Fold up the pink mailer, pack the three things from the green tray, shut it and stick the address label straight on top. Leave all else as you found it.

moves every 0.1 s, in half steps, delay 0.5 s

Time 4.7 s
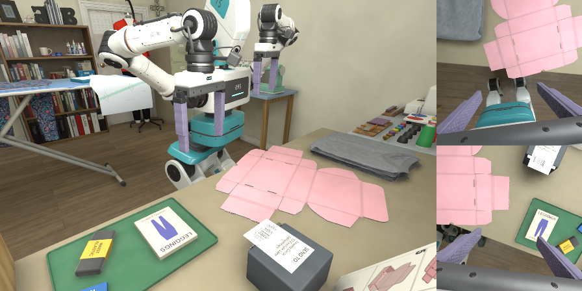C523 R491558390500600500441500419128e429503430 L546543482500600500441500419128e581489548

hold
R500496500 L500496500
R500484500e500484500 L500484500e500484500
R500468500e500468500 L500468500e500466500
R500456500e500458500 L500456500e500458500
R500448500e502454500 L500448500e498458500
R500450500e502454502 L500450500e496458499
R500458500e500458500 L500458500e498460500
R500464500e500462500 L500464500e500460500
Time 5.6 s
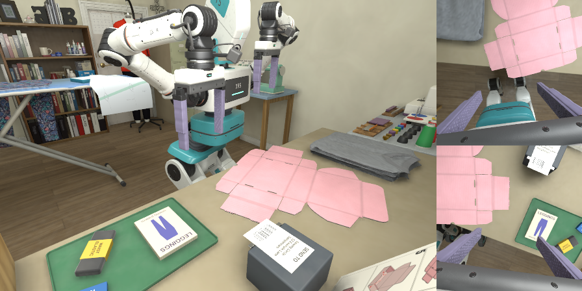C523 R491557390500600500441500419128e429502430 L547542482500600500441500419128e581488548

R500462500e500462500 L500464500e500460500
R500462500e500462500 L500462500e500462500
R500464500e500462500 L500462500e502462500
R500466500e498462500 L500466500e502462500
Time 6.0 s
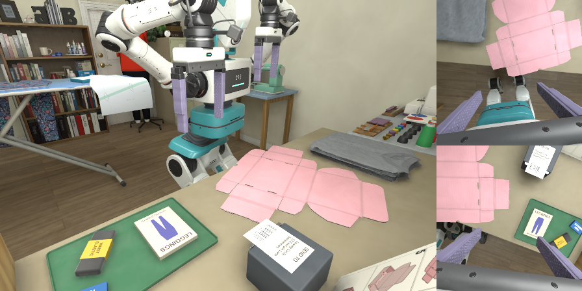C523 R491545390500600500441500419128e429492430 L546530482500600500441500419128e580479548

R500474500e497466497 L500474500e504464501
R500488500 L500488500e504480501
hold
hold
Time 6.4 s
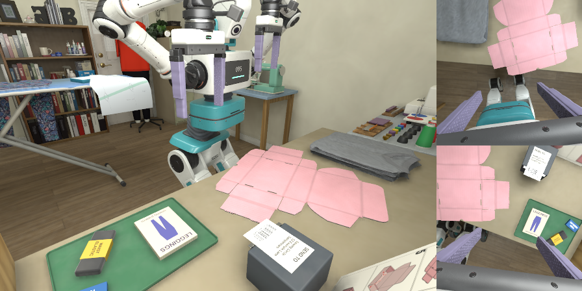C523 R491536390500600500441500419128e429484430 L547521482500600500441500419128e580470548

hold
hold
L541530517498500498460
L582562536497500495460
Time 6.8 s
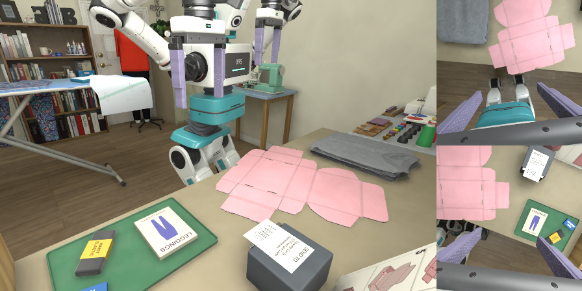C523 R491532390500600500441500419128e429477430 L546517482500600500441500419128e581463548

L599572544497500497460e569532566
L597570544497500495500
L593570543497500493460
L595572543497500493460
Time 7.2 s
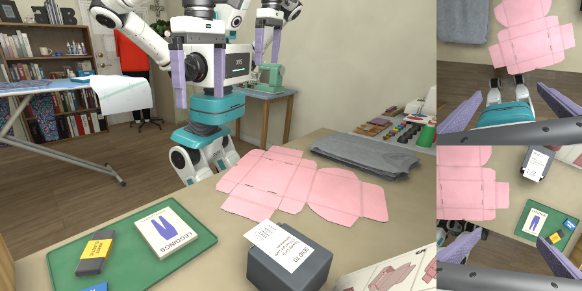C523 R491532390500600500441500419128e429477430 L547518483500600500441500419128e581463548

L597572542497500495476e543544567
L595570541497500495500e535544565
L595570543497500493500e531546564
L595570543497500493500e527550563
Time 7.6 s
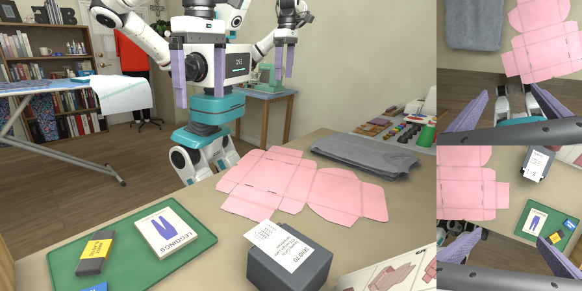C523 R491532390500600500441500419128e429477430 L566532491503600497441499419099e595470561

L595570541497500495500e521552562
L588566540497500495500e514548556
L554540524
L517512508
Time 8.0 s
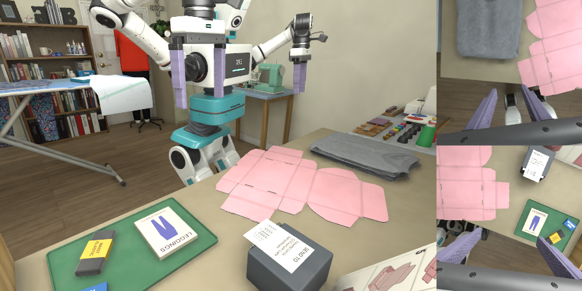C523 R491532390500600500441500419128e429477430 L590550502507600494441499419056e605480576

hold
hold
L500498500500500498500
hold
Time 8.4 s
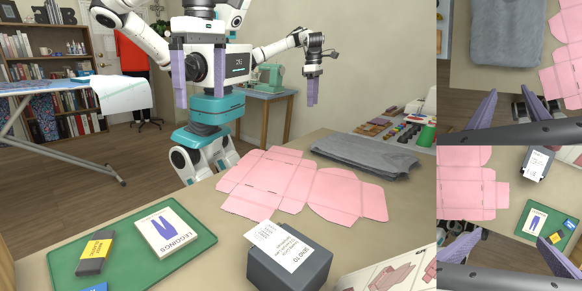C523 R491532390500600500441500419128e429477430 L609564511510599492441499419056e610492590

L500500500
R500504498
R503512495498500498500
R508520492499500494500
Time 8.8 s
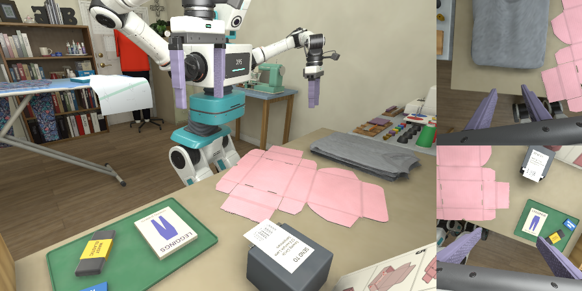C523 R491532390500600500441500419128e429477430 L610565511511599492441500419056e610493591

R511528488498498491500
R513536487498498491500e489518494
R518542483496496489500e489520494
R524546483495494485500e486528491
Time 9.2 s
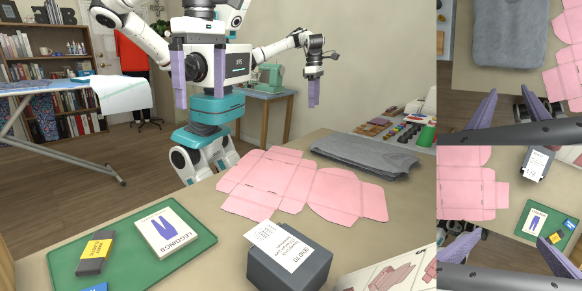C523 R491532389500600500441500419128e429477430 L610565511511599492441500420056e610493591

R531550480494492482500e484536488
R539552480492490482500e487538487
R547552480488486479500e487540487
R558548480485480474500e486542489
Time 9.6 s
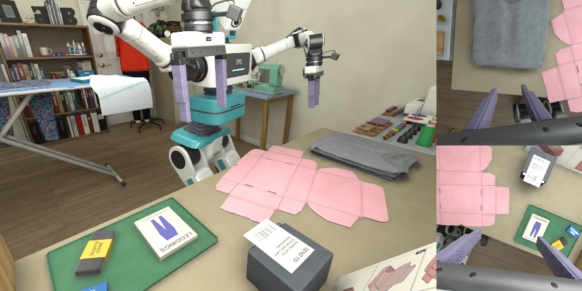C523 R493538387505600499442502419128e427481428 L610565511511599492441500420056e610493591

R565544482483476474500e488544487
R575538486480474471500e493546486
R586532492476472468500
R594522500473468465500
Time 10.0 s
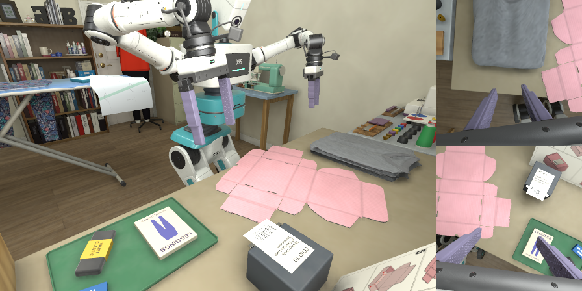C523 R501551382520598495449506414128e424488425 L610565511511599492441500419056e610493591

R603510508469464463500
R609496518463462461500
R612476522456458458500
R609452524448456456500
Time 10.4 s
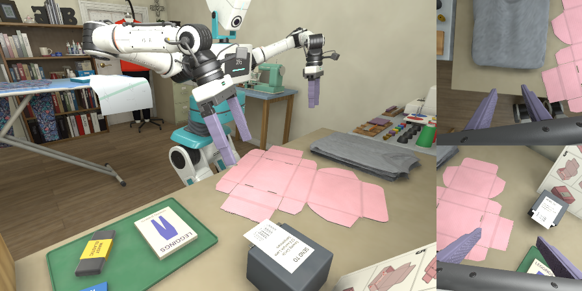C523 R516560379541590487466502406128e422498422 L610565511511599492441500419056e610493591

R601426524434456455500
R591404526420456456500
R579382530406460453500
R568370537396464451500
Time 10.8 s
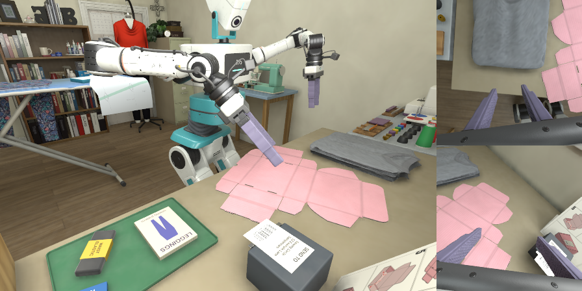C523 R539562382568571483492484402128e422509419 L610565511511599492441500419056e610493591

R552380552397470455500e521532488 Le500502500
R539400564406474461500e522524484
R532414579410474464500e526522485
R525436590417476467500e530520484
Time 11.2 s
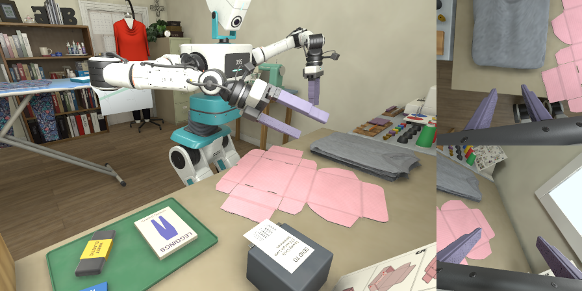C523 R561544387593534483510434425128e425518416 L610565511511599492441500419056e610493591

R520452603421476470500e532516485
R515462616419472470500e534510483
R509476629419468470500e541506482
R500492639419466470500e545504483
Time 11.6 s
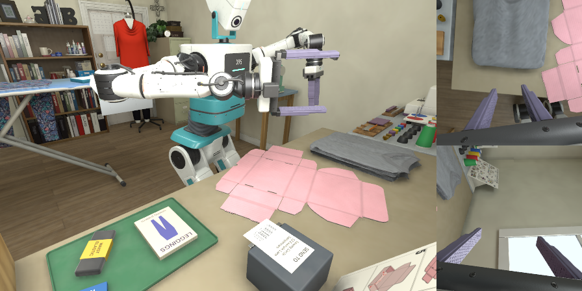C523 R571522397600496493495402483128e429525413 L610565511511599492441500420056e610493591

R490506647417464467500e547500484
R480520647416460465500e547494484
R472538639414458465500e549486484
R464558625415456467500e554476485
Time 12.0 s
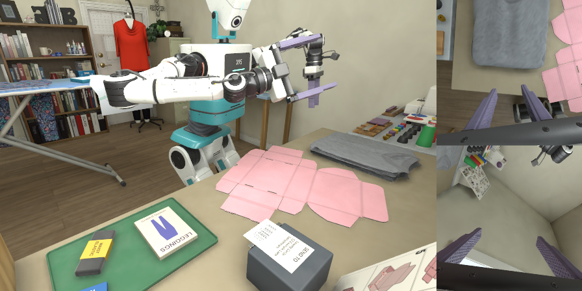C523 R576510423593476527466418547128e436528410 L610565511511599492441500419056e610493591

R460574608417454469500e556472488
R459588583416454471500e552468489
R459598557418456474500e551468493
R463602529421456477500e548466496
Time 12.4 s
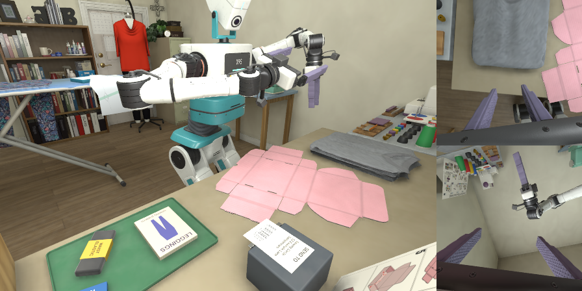C523 R573512455574484565433472569128e446529406 L610565511511599492441500419056e610493591

R466602505422456481500e544460497
R471598481426460484500e537458500
R476588462429462487500e532456503
R479576444430464491500e530456504
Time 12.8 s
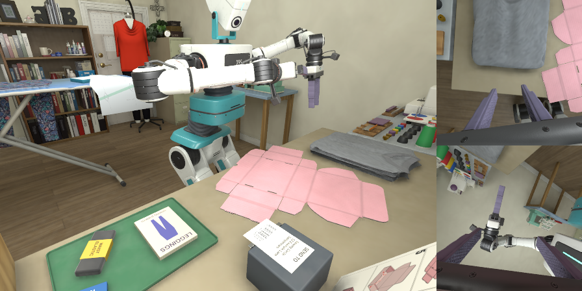C523 R565527476550513585415523547128e458523404 L610565511511599492441500419056e610493591

R486562431434468494500e529458506
R492548425438472495500e526454510
R493536421444474496500e520458511
R495524419447476499500e518464510
